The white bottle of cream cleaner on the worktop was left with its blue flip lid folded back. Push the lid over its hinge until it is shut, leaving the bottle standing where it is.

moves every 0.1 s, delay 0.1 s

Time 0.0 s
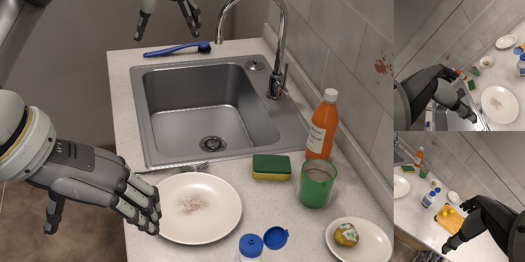C538 R476591327500600500598500520080t513490603i518589604m503590605r489590602l476588586e418571255 L487590431500600500402500480081t513510603i518411604m503411605r489410602l476412586e417586476

hold
L504503494
L511508485500501501500
L519514475500502502500
L524518468500502502500
L526521464500502502500
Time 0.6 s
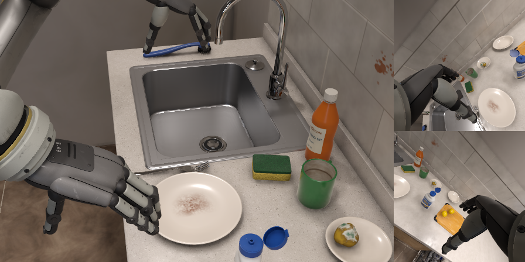C538 R476591327500600500598500520080t513490603i518589604m503590605r489590602l476588586e418571255 L493594424498600500402498481081t513510603i518411604m503411605r489410602l476412586e421585474

L526523463499502501500e525496481
L525525464499502501500
L525526465500503502500
L525527466500503502500
L524528466500502502500
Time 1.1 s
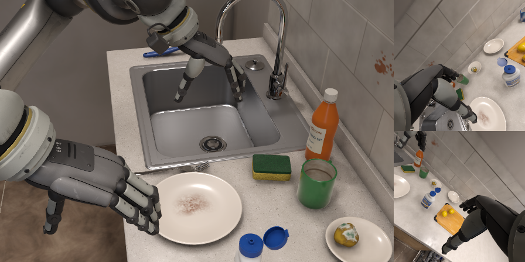C538 R476591327500600500598500520080t513490603i518589604m503590605r489590602l476588586e418571255 L506607404494600500401494486081t513510603i518411604m503411605r489410602l476412586e437584463

L524528467499502502500
L524529467499502501500e525508476
L523531468499502501500e524509475
L522531468500503501500e523510474
L522532469500503502500e522511473
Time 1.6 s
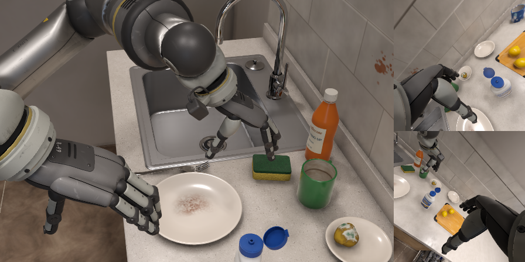C538 R476591327500600500598500520080t513490603i518589604m503590605r489590602l476588586e418571255 L519623387491600499401491490081t513510603i518411604m503411605r489410602l476412586e451588450

L523533470500502502500
L519529474500502501500
L514522480499502501500
L508513488
L503506496500500500500
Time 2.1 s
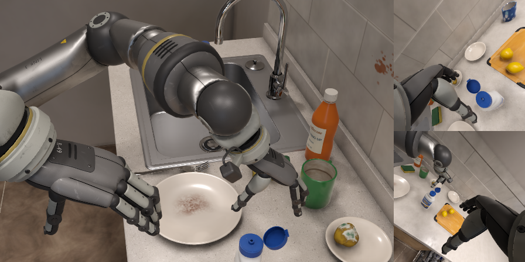C538 R476591327500600500598500520080t513490603i518589604m503590605r489590602l476588586e418571255 L529637373488599499401488494081t513510603i518411604m503411605r489410602l476412586e462595436

hold
hold
hold
hold
L501505496500500502500
L500512492500500505500
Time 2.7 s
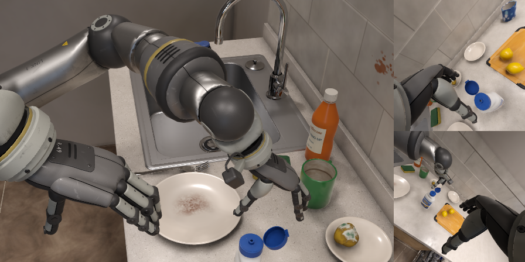C538 R476591327500600500598500520080t513490603i518589604m503590605r489590602l476588586e418571255 L529638373488599499401488494081t513510603i518411604m503411605r489410602l476412586e463596435

L499519490500500507500
L498522490499500507500
L495522492499500506500
L493519494500500505500
L492508496500500503500
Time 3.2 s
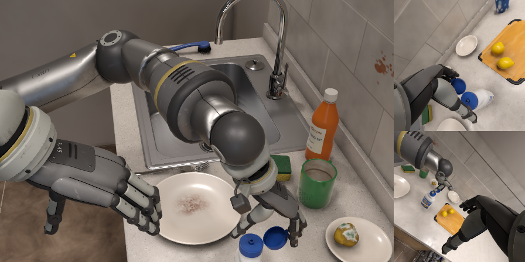C538 R476591328500600500598500520080t513490603i518589604m503590605r489590602l476588586e418571255 L528648368476597498403476494081t513510603i518411604m503411605r489410602l476412586e466601431

L492496498
L492488500e496490502
L493487500e495489502
L493487500
L493487500
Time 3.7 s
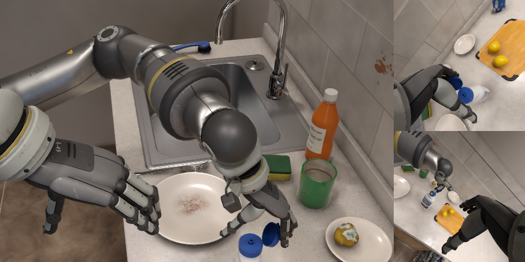C538 R476591327500600500598500520080t513490603i518589604m503590605r489590602l476588586e418571255 L523645367475597498403475494081t513510603i518411604m503411605r489410602l476412586e465599431

L492487500
L490487500
L487489499
L484493499
L483497499
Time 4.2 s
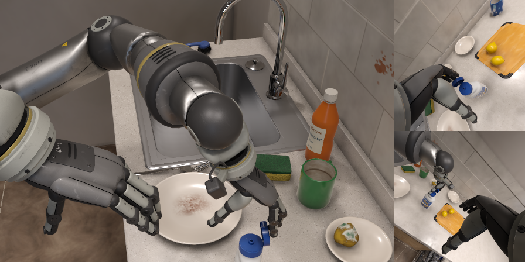C538 R476591327500600500598500520080t513490603i518589604m503590605r489590602l476588586e418571255 L518639367475597498403475494081t513510603i518411604m503410605r489410602l476412586e463596433

L483499499
L484501499
L486504499
L489506499
L493508500e498499504
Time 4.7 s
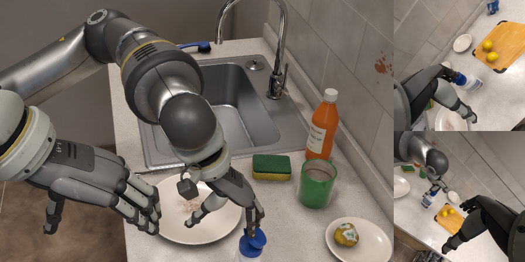C538 R476591327500600500598500520080t513490603i518589604m503590605r489590602l476588586e418571255 L509640366475597498403475494081t513510603i518411604m503410605r489410602l476412586e461594437

L496509500
L498509500
L499509500
L500509500
L500509500
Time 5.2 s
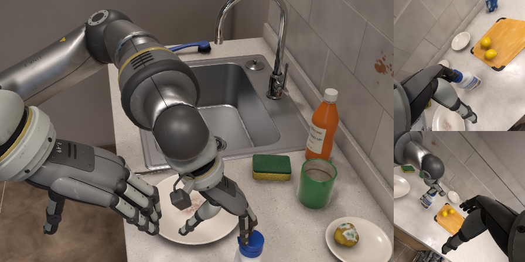C538 R476591327500600500598500520080t513490603i518589604m503590605r489590602l476588586e418571255 L508644366475597498403475494081t513510603i518411604m503411605r489410602l476412586e461595438

L500511500
hold
L500508500m500498501
Lm500497501
Lm500496501
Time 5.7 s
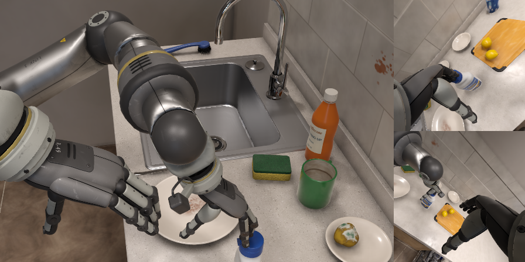C538 R476591327500600500598500520080t513490603i518589604m503590605r489590602l476588586e419571255 L508645366477597498403477494081t513510603i518411604m503413604r489410602l476412586e461596438

L499506500m500495501
L499497500
L499486500m501494501
L499472500
L497461500500500499500m500501500e491481497
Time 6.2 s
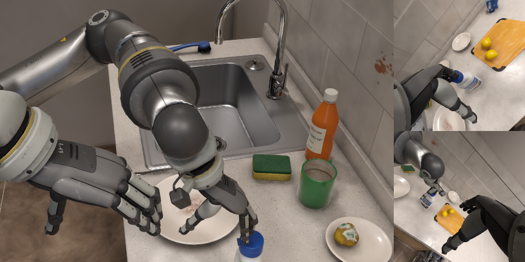C538 R476591328500600500598500520080t513490603i518589604m503590605r489590602l476588586e419571255 L508642366475597498403475494081t513510603i518411604m504408606r489410602l476412586e461595438

L493457499500500497500m500503500e487476498
L491458499500500496500
L490465500500500497500
L491474500500500498500
L494486500
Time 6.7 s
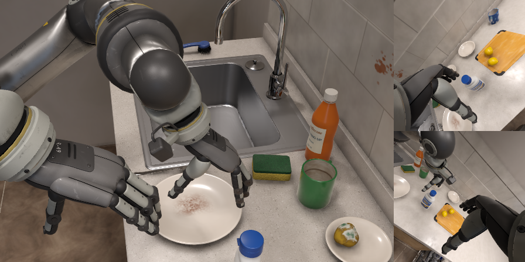C538 R476591327500600500598500520080t513490603i518589604m503590605r489590602l476588586e418571255 L504621366480598498402480494081t513510603i518411604m504410606r489410602l476412586e456585437

L498496500
hold
hold
hold
hold
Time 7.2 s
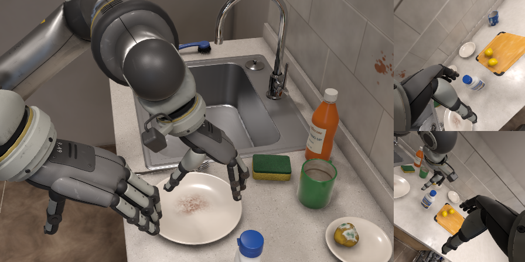C538 R476591328500600500598500520080t513490603i518589604m503590605r489590602l476588586e418571255 L503619366481598498402481494081t513510603i518411604m504410606r489410602l476412586e454583437

hold
hold
hold
hold
hold
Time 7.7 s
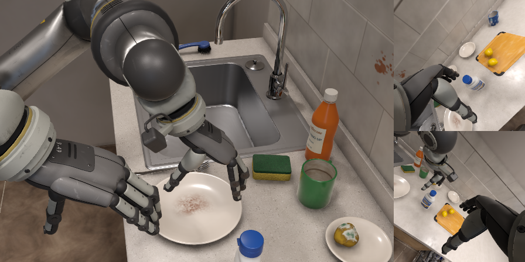C538 R476591327500600500598500520080t513490603i518589604m503590605r489590602l476588586e418571255 L503619366481598498402481494081t513510603i518411604m504410606r489410602l476412586e454583437

hold
hold
hold
hold
hold
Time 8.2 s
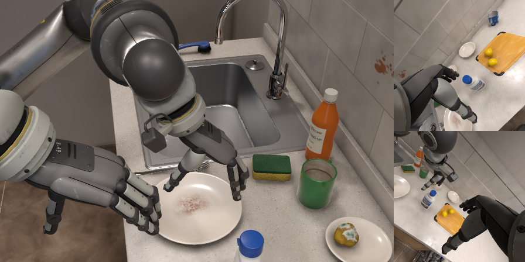C538 R476591327500600500598500520080t513490603i518589604m503590605r489590602l476588586e418571255 L503619366481598498402481494081t513510603i518411604m504410606r489410602l476412586e454583437

done
